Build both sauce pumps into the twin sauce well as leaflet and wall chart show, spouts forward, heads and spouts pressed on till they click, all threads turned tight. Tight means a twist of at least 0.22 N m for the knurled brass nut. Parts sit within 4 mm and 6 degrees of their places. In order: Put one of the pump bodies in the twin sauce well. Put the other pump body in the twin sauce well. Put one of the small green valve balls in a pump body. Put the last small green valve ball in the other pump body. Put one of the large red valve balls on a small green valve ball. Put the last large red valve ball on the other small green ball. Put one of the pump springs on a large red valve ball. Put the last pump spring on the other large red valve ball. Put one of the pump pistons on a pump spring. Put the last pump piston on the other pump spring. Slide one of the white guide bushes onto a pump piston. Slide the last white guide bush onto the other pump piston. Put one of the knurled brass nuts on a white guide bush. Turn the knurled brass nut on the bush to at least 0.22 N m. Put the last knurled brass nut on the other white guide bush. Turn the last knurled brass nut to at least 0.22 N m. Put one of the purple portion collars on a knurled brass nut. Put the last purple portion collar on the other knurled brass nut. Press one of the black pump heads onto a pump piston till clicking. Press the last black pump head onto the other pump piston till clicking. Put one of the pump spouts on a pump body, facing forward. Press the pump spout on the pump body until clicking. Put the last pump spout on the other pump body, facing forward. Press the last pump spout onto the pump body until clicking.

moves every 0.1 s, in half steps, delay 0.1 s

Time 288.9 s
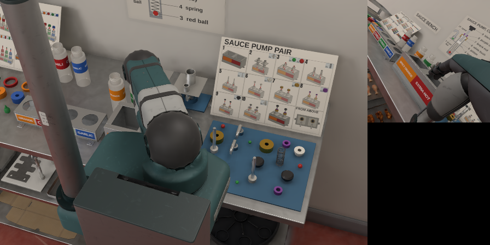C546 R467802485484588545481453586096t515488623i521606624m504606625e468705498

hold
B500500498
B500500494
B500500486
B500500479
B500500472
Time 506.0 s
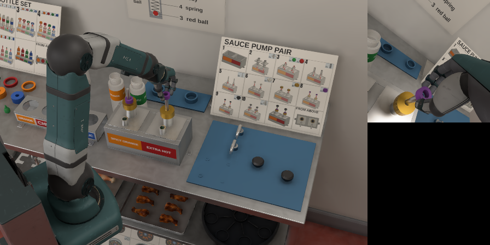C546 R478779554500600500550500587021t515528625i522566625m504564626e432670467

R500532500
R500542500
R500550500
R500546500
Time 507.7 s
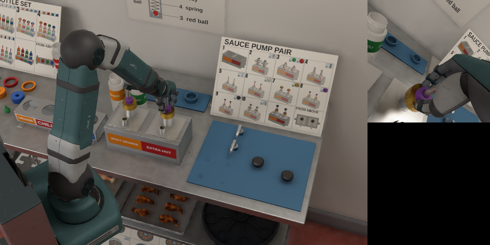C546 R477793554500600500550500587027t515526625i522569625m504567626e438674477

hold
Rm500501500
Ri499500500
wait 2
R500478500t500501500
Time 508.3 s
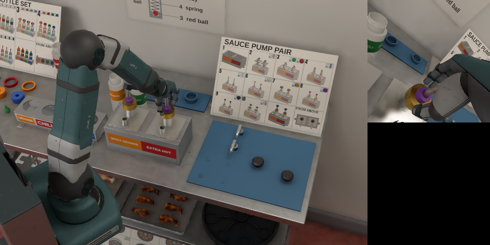C546 R477793554500600500550500587043t515518625i521576625m504576626e438674477

R501456498t500495500i500505500m500505500
R509440496500502500500t500494500i500507500m500507500
R521438492500506500500
R540446487500510500500i500503500
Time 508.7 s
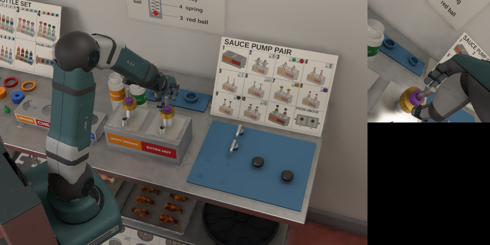C546 R478786554500600500550500587050t515515625i521579625m504579626e435672472

R558460481500514500500
R581480473500518500500
R596496466500522500500
R603510463500524500500
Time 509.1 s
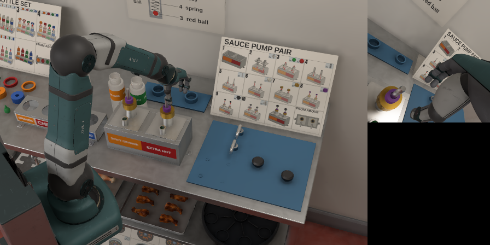C546 R489777550500600500558500581055t515512625i521582625m504583626e435671467

R606522462500522500500
R606532462498522499500
R604538461498520499500
R601544462501520498500
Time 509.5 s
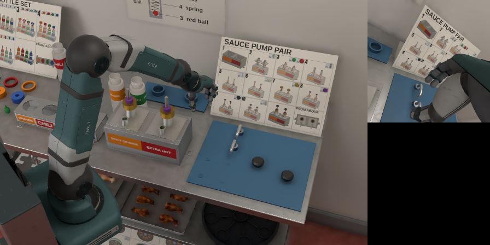C546 R509781543499600500570500571055t515512625i521582625m504583626e443673470

R598548463501518498500
R596554463501516498500
R593558464499516497500
R589564467501514498500
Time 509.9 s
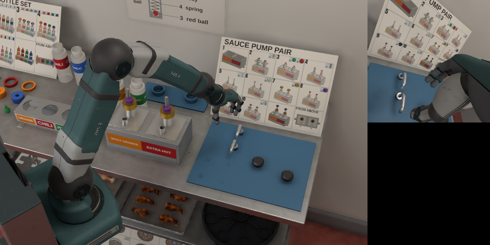C546 R528790536500600500579500561055t515512625i521582625m504583626e456680474

R585568469500514500500
R580576470500512500500
R573580471501512498500
R558582476501508498500
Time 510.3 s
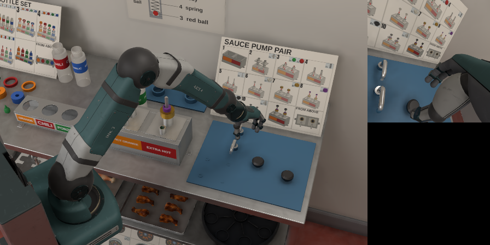C546 R545804530499600500585501553055t515512625i521582625m504583626e470690478

R542578483501506498500
R525566489
R513548494
R505526496
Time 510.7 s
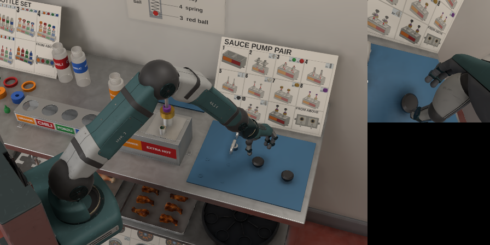C546 R555819526499600500587501549055t515512625i521582625m504583626e480701480

R501510498
hold
R500500500500500500500
R500504500
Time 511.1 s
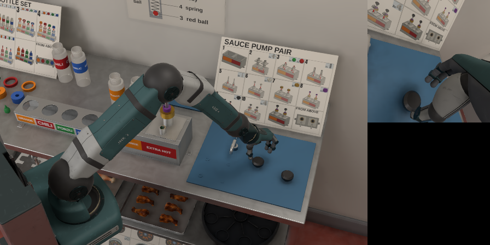C546 R555823526500600500587500549055t515512625i521582625m504583626e481703481

R500522500
R500542500
R500546500
R500538500t500505500i500495500m500494500
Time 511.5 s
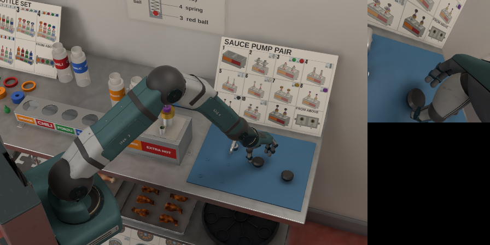C546 R555828526500600500587500549055t515512625i521582625m504583626e483706481

R500524500
R500516500t500505500i500495500
R500508500t500505500i500495500m500494500
Rt500505500i500495500m500494500
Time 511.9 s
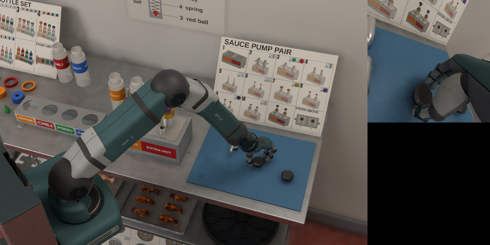C546 R555833526500600500587500549046t515517625i521577626m504577626e485710483

Ri500495500m500494500
Rt500505500i500494500m500494500
Rt500501500i500499500m500494500
Rt500507499i500497500m500498499
Rt501513497i500494498m500497498
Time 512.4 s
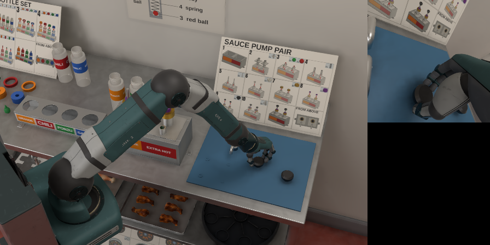C546 R555833526500600500587500549037t515519625i521572626m504570626e485710483

Rt501519495i500490497m500496497
Rt501517496
Rt501517496i500489498m500493498
Rt501515497i499490498
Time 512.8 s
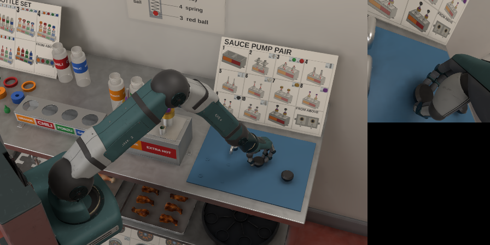C546 R555833526500600500587500549035t515522624i521572625m504571625e485710483

R500488500t500512498i499491499m500494499
R498474499t500510498i499493499m501495499
R490458497t500509498
R478448494i500494499m501496499
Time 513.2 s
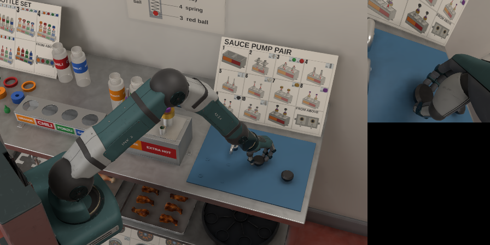C546 R555831526500600500587500549035t515521624i521572625m504570626e484708482

R455436490500498500500t500508499i500495499
R434430487500496500500
R418430486500492500500t500508499m500497499
R411436490499492502500i500496499
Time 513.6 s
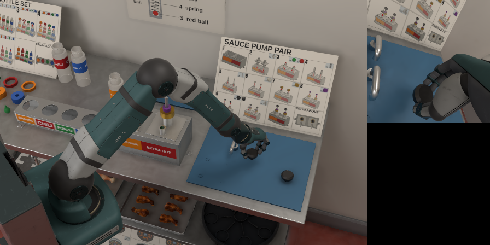C546 R547818524500600500587499550036t515520625i521572625m504570626e476696479

R408442495499490502500t500508499
R405444500499488502500
R404444506499488502500
R402446510499486502500
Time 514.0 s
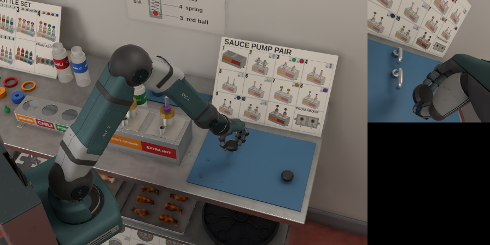C546 R528806523501600500583499556036t515520625i521572625m504570626e462683474

R401448514499484502500t501507499
R401450518499482502500
R402452524499480502500
R402454528499480502500
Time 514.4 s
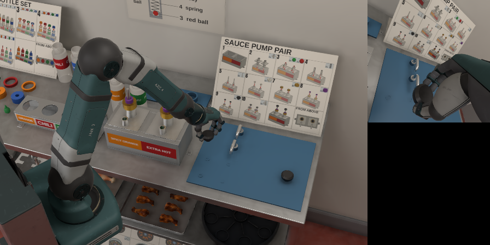C546 R509795525501600500576499565036t515520625i521572625m504570625e447674468

R402454533499478502500
R401454539499476502500
R400456543499474502500
R402460549501474503500
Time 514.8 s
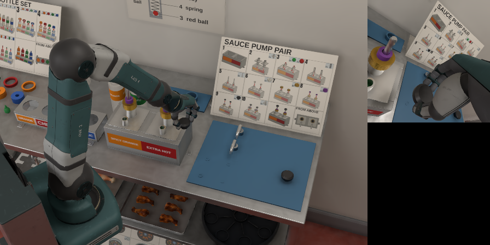C546 R490786531501600500565500576036t516520625i521572625m504570625e433669461

R403462554502472501500
R403462559502472501500
R405464563499472502500
R408466566499472502500
